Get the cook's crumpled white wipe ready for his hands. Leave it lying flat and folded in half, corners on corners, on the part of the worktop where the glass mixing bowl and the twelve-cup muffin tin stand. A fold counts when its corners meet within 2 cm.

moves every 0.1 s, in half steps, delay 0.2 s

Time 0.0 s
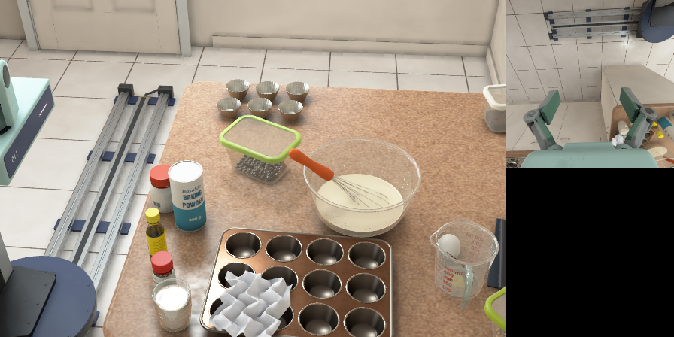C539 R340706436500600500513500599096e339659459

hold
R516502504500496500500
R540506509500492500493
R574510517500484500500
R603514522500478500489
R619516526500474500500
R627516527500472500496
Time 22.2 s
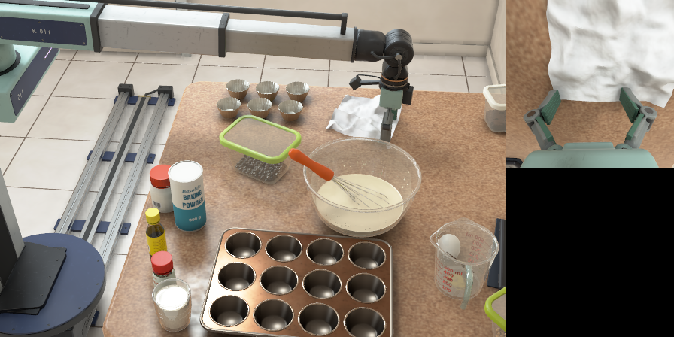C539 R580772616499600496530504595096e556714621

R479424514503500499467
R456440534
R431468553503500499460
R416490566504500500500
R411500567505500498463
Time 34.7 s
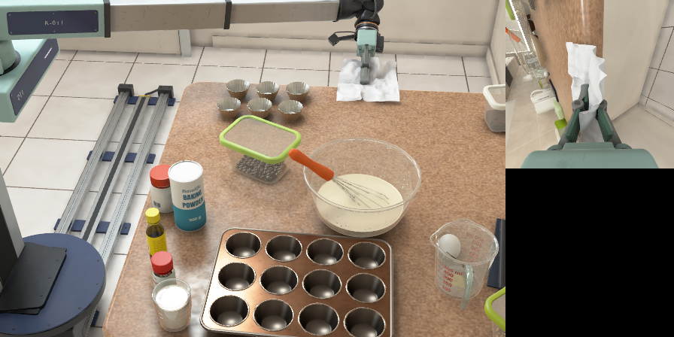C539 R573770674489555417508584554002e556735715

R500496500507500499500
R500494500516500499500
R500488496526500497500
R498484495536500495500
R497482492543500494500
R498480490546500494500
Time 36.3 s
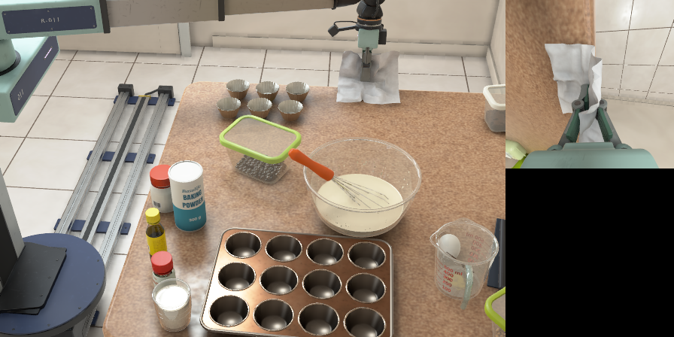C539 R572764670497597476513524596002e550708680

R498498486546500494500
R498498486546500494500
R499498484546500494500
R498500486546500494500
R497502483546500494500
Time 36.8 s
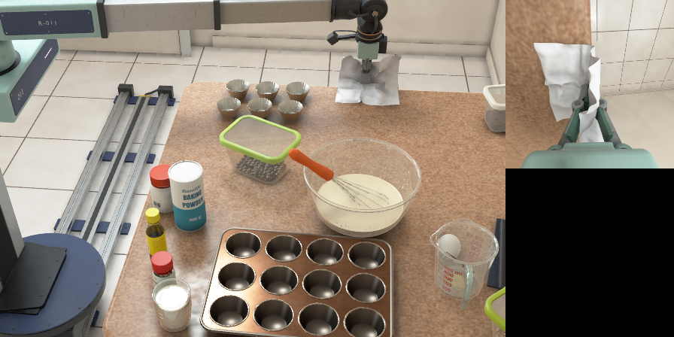C539 R572764666502599513513487598002e546707660

R497502483546500494500
R498502481547500494500
R498504481547500494500
R497504483546500494500
R497506483546500494500
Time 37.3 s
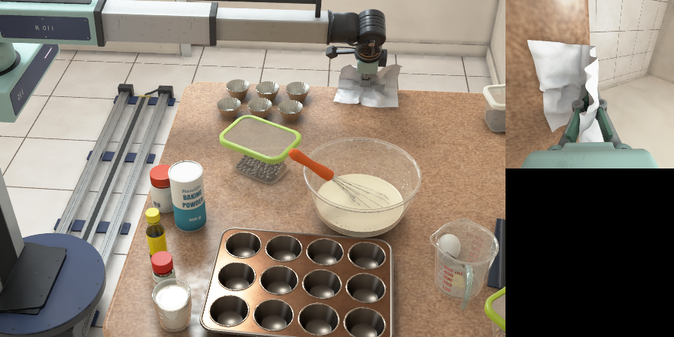C539 R571764663506589545512454588002e543711640

R497508483546500494500
R497510483546500494500
R499508484546500494500
R499508484543500494500
R498508486536500495500
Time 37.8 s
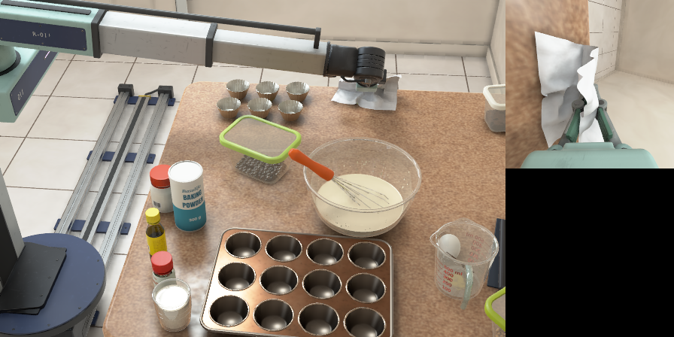C539 R571765659510568572509427568002e541723623

R499506488529500496511
R498502495
R500496500
R499492502503500499500
R500490500
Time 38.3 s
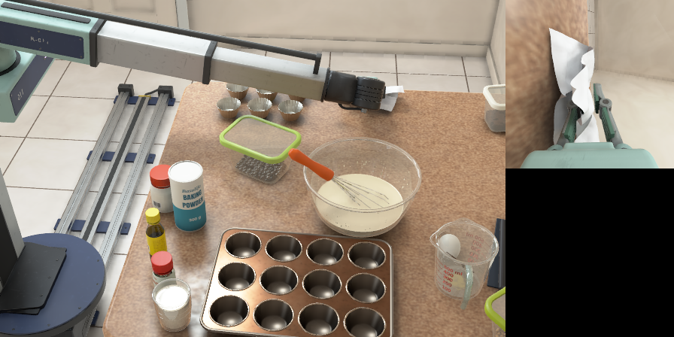C539 R571767657511550586507414550013e540734612

R498490486
R497486470
R494482454497500501500
R494476445496500500500
R491466437490500502500
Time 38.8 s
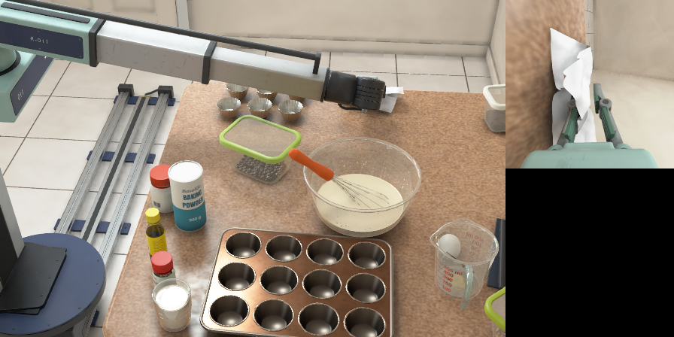C539 R570764654512550586506413549013e540733610

R491458433487500503503
R493456443483506507500
R495462460481514511509
R498474481481522515500
R499484493482530518505
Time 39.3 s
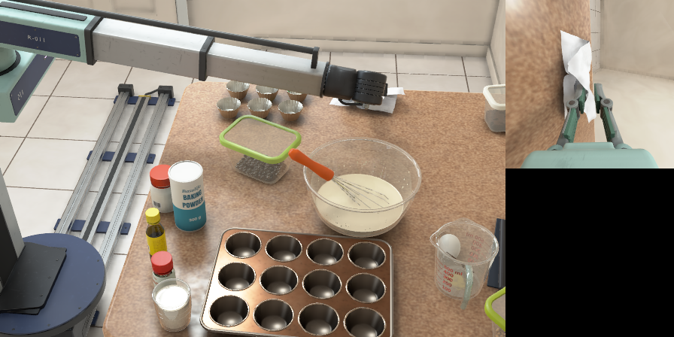C539 R569756641512557581510418556021e538723601

R502490501484534519500
R502492505484536519505
R503492508483536521500
R503492508483538521505
R503492508485538522500
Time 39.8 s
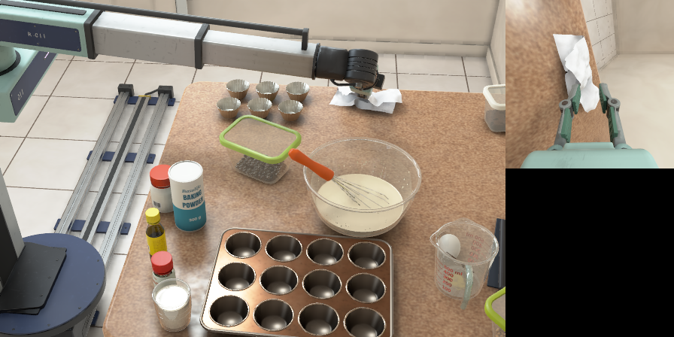C539 R569753640520569569534429561032e533713605

R502492510485536522505
R502494510485536522500
R502492510483536521506
R503492508483536521500
R502492510483536521505
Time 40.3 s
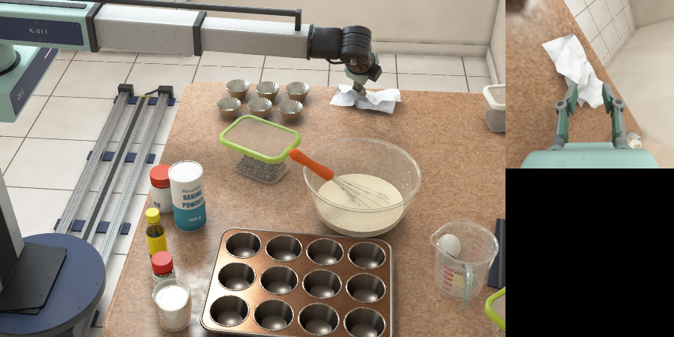C539 R569752642525580554561443556046e530706614

R502494510484536519500
R500492509484536519505
R500492509483536521500
R502490510485536522505
R502492510485538522500
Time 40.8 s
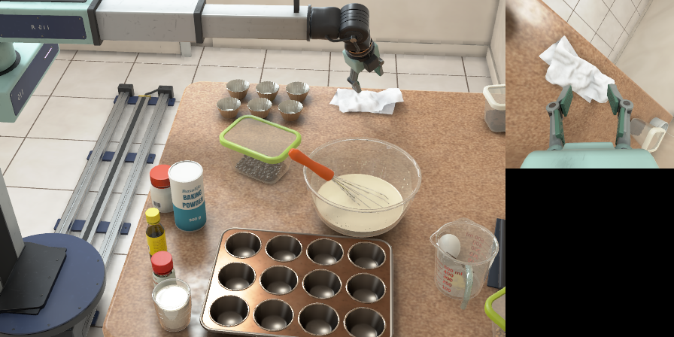C539 R569750644525590537581460542060e530700625

R500492509485536522505
R499492511483536521500
R500492509483536521505
R500492509483536521500
R500492509483536521505
